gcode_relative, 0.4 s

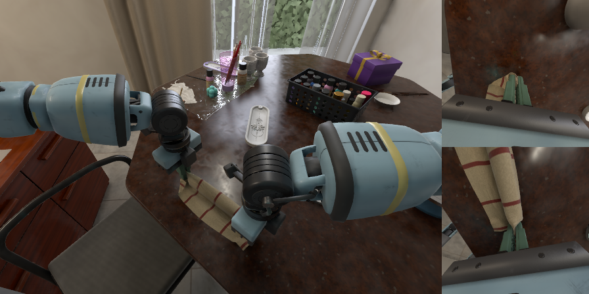R 416 -18 23, 6 -3 -100, 87 -48 7, 5. L 532 185 23, 4 -2 -100, 88 -48 5, 4. Base. Head 12 45. Camera 214 17 470, 69 15 -71, 21 -98 0

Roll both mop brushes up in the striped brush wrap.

T1 G91 G1 X16.6 Y-9.4 Z52.8 A-6.4 B-11.8 C0.8 S4.3
T2 G91 G1 X17.3 Y-8.8 Z52.9 A-6.4 B-11.9 C0.6 S0.0
